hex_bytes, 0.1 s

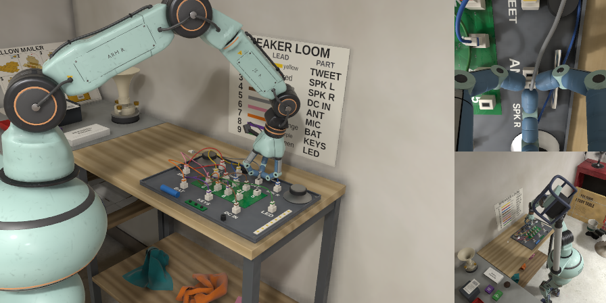R 108 568 1160, -20 97 16, 94 14 32, 9, tips 0 -14 132, 12 7 132, -9 5 131. Base. Camera 603, 1 39 92, 100 -2 0

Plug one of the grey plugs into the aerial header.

80C7FA804800800800F5D800800800800800800800800800800800800
